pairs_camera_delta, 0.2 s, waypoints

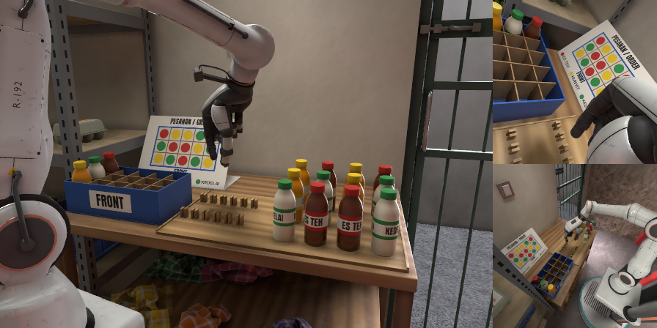R -69 -21 913, 0 97 26, -45 -23 86, 30, tips 21 31 176, 21 103 178, 9 61 105, -14 57 94, -30 55 85. Camera 379, 0 -97 -25

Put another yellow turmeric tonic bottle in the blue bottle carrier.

position x=+55 y=+3 z=-10 rotation rx=-0.4 ry=+0.2 rz=-0.5 thumb thumb_x=+0 thumb_y=+0 thumb_z=+0 index index_x=+0 index_y=-1 index_z=+0 middle middle_x=+0 middle_y=+0 middle_z=+0 ring ring_x=+0 ring_y=+0 ring_z=+0 little little_x=+0 little_y=+0 little_z=+0
